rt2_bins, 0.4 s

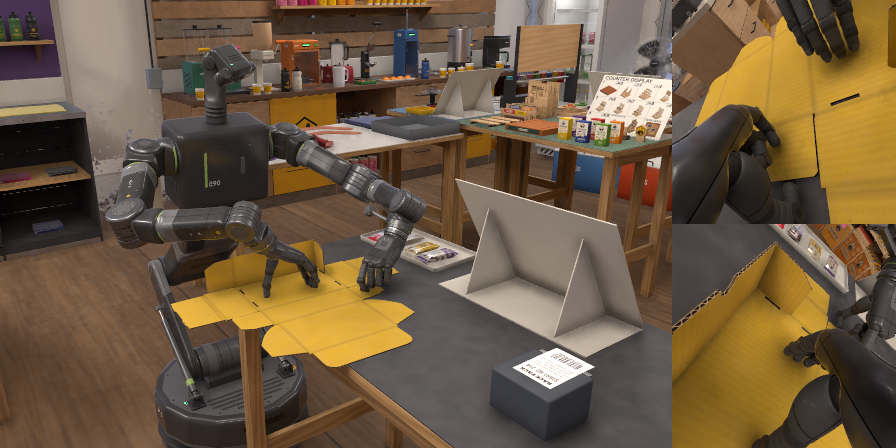R 572 -52 15, 2 3 -100, 1 100 3, 96, tips 15 -11 122, 21 104 125, 4 105 125, -13 105 122, -28 103 103. L 675 129 -1, 1 -6 -100, -32 95 -6, 27, tips 16 -18 106, 16 -76 108, 6 -44 74, -10 -40 66, -22 -39 60. Base. Camera 1794 -678 643, -80 50 -32, 53 84 -2

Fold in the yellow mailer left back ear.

0 128 128 128 128 128 128 27 128 128 128 128 128 128 128 128 128 128 128 128 128 128 128 128 118 126 127 127 128 182 128 128 128 128 128 128 128 128 128 128 128 128 128 128 128 128 128 128
